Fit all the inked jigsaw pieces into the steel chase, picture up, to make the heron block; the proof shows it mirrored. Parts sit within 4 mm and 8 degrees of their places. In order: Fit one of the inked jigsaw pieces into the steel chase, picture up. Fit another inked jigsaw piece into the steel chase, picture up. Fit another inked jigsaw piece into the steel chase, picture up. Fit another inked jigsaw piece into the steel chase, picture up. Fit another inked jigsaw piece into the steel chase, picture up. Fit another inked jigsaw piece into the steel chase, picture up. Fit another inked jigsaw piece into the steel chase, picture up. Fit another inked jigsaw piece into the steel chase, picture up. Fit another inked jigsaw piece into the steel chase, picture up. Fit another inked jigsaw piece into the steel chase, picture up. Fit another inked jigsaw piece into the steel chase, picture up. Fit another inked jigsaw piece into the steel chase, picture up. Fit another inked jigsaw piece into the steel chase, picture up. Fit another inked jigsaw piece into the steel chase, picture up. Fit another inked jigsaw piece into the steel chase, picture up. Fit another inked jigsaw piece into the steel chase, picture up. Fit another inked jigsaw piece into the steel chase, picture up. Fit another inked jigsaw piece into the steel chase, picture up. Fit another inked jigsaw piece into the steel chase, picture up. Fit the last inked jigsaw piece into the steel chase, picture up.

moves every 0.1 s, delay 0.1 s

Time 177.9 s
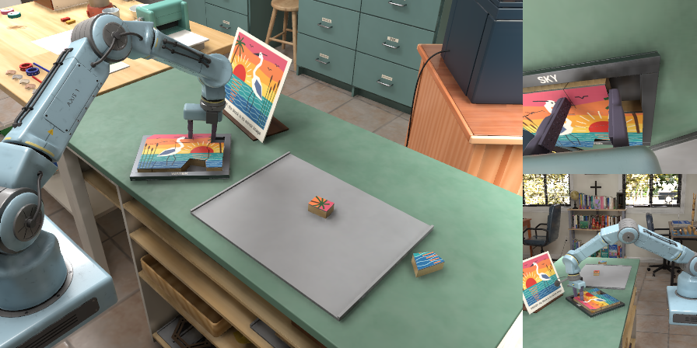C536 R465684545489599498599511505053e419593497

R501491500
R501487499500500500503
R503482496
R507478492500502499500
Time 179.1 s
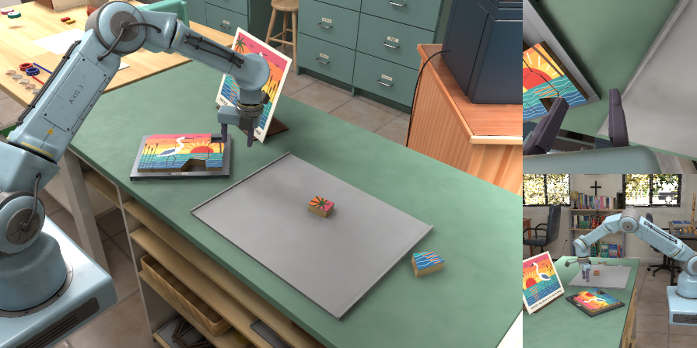C536 R497672512494600501597506478056e434583482

R543500454499511498500
R544500453499511498500
R544500454499511498500
R544500455499511498500
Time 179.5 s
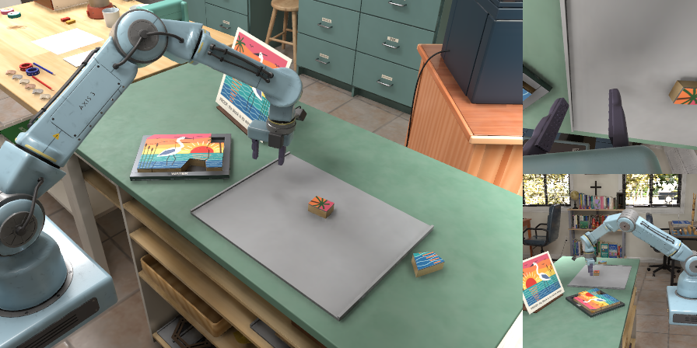C536 R517672492497600501592503461056e446586475

R543501455499511498500
R543501454500511498500
R539502459500510499500
R533505466499509499500
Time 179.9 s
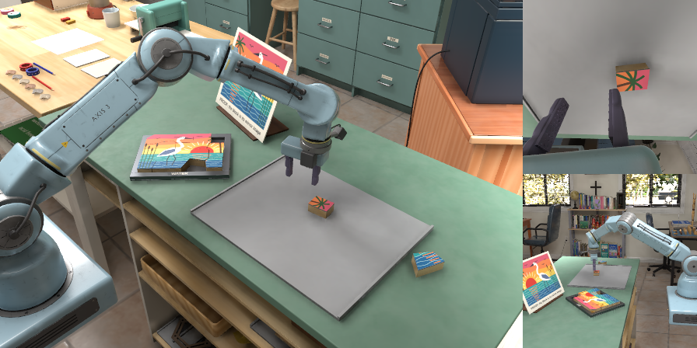C536 R536673473499600500585501447056e460593466

R521508478499506499500
R511510488500503499500
R505508496
R501506499
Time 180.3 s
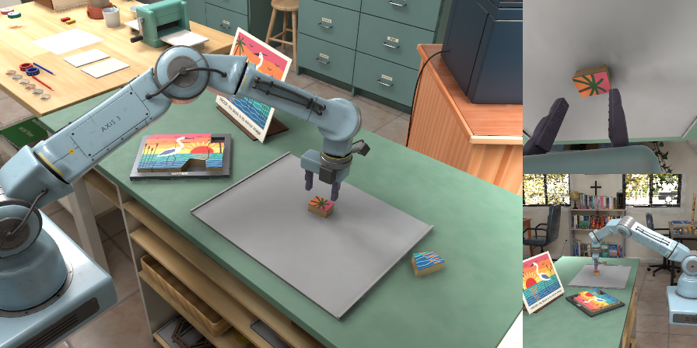C536 R542677466500600500581500442056e465598462

R500503500
hold
hold
hold
R499506500
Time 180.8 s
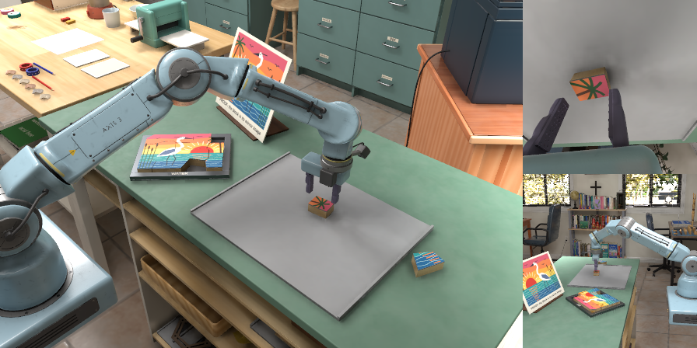C536 R542677466500600500581500442056e465598462

R499511500
R500512500
R500509500
R500507500
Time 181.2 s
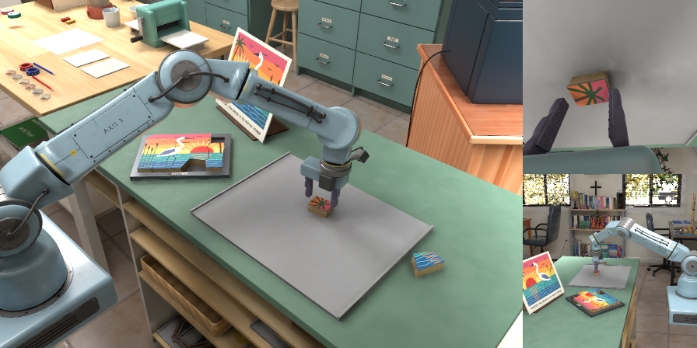C536 R542682466500600500581500442056e466600463

R499505501
R499503501
R499501501500500500487
R500500500
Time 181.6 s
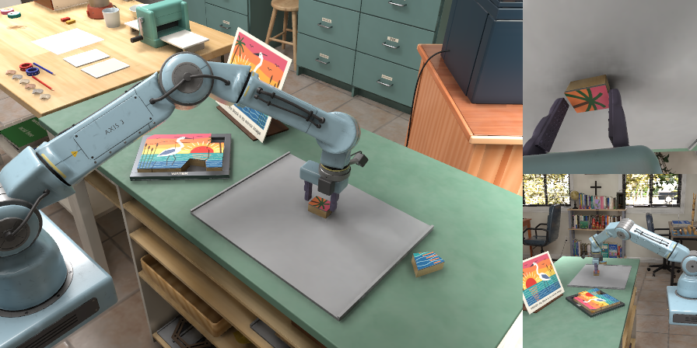C536 R541684467500600500581500442056e466601463

hold
hold
hold
hold
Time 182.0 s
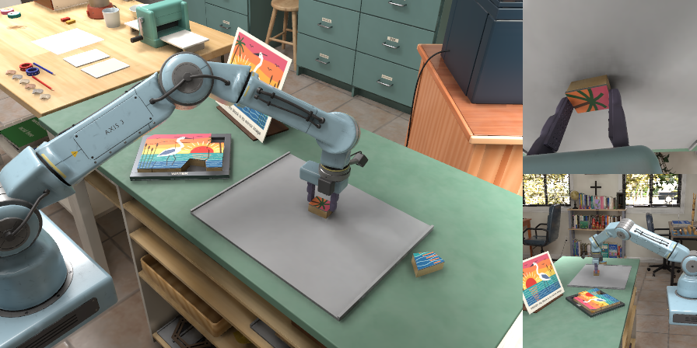C536 R541684467500600500581500442048e466601463

R500500500500500500490
hold
R500499500
R500495500
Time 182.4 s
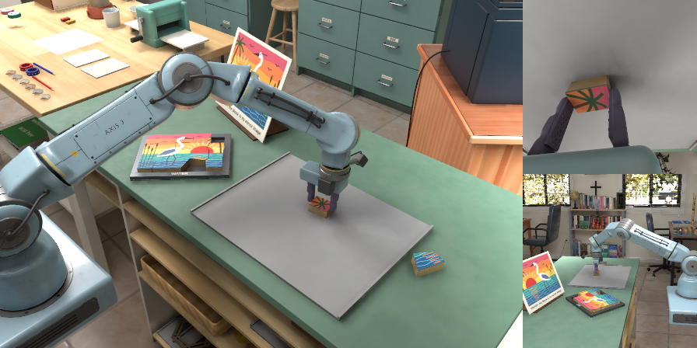C536 R541683467500600500581500442047e466601463

R500489500
R500483500
R499480500
R497482504500497500500
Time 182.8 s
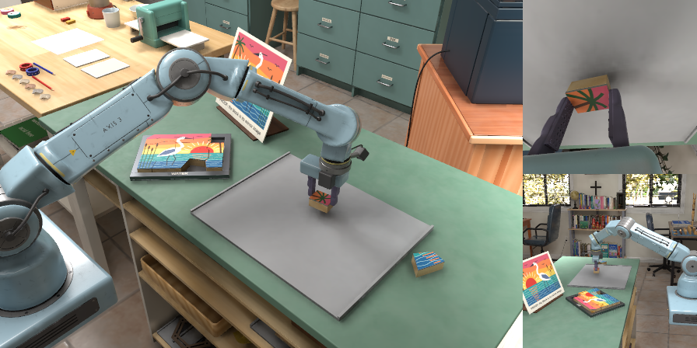C536 R541677467500600500581500442047e464597463

R493488509500493500500
R483493521500485501500
R473495532500477501500
R465497541500470501500e479480511
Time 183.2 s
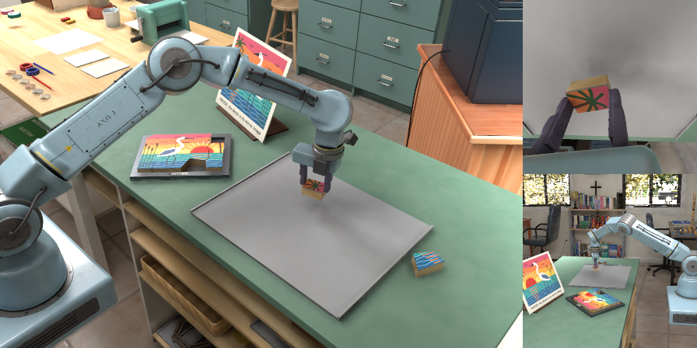C536 R534673475500600500592500462047e459591466

R461499547500465502500e478482512
R460500549500463502500
R459501549500463502500
R459500549500463502500
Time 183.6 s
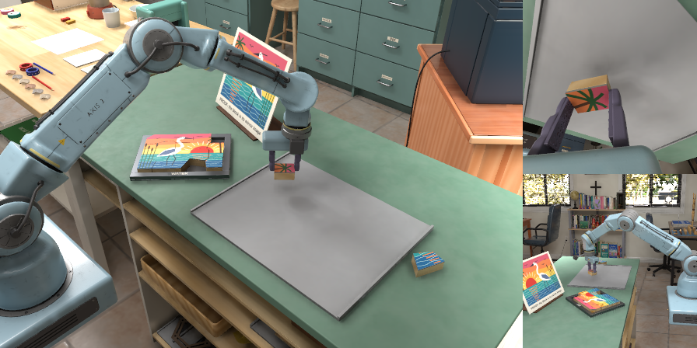C536 R514673499497600499597503524047e449585472

R460499549500464502500
R460500549499464502500
R459500549499463502500
R459500550499463501500
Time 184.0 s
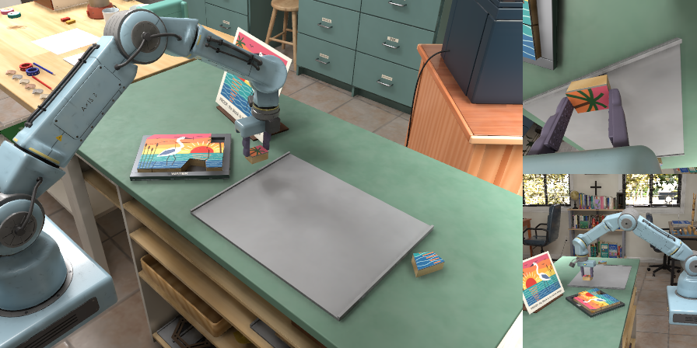C536 R498673518495600496574506567047e440584478

R459500549499463501500
R459500549498464501500
R460500548498465501500
R464502544499468500500
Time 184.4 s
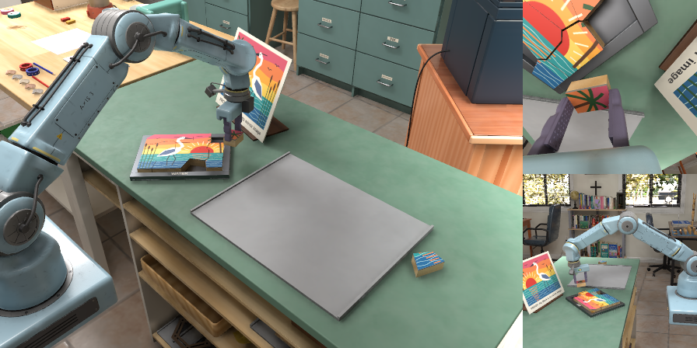C536 R480672539497600492527509596047e432588487

R471504536499473500500
R480505524499482500500
R489506512500491500500
R497505504500496500500
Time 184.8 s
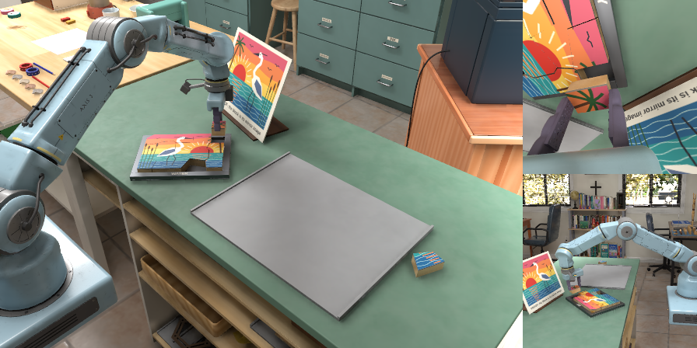C536 R470675551500600490498510599047e428592492

R500504501
hold
R500500500
R500500500
hold
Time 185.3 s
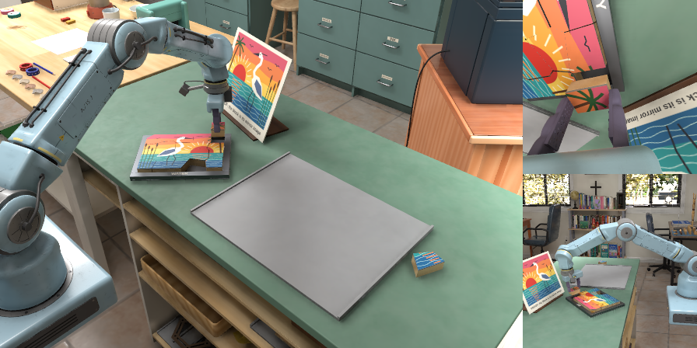C536 R470676551500599490497510599047e428593493

hold
R499503499501500500500
R499506499
R499509499
R499512500
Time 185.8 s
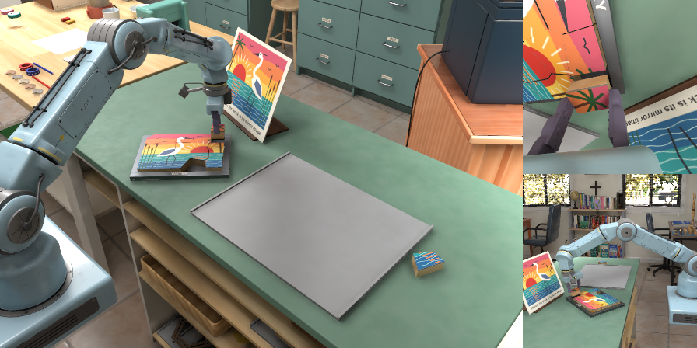C536 R470678551500600491497509600047e428593493

R498508499
R497503497
R497503497
R499505499
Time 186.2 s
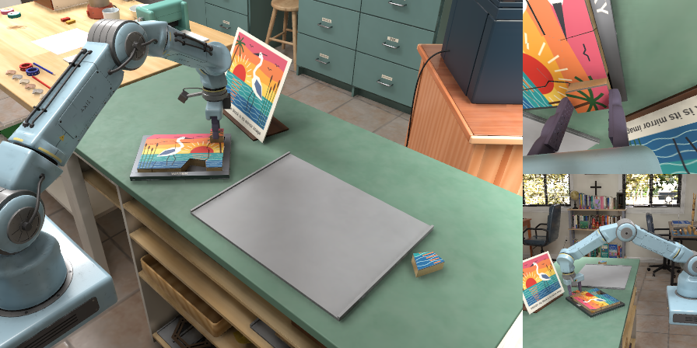C536 R469681550500600491497509600047e428593493

R500507501
R500507501
R501506501
R501504500
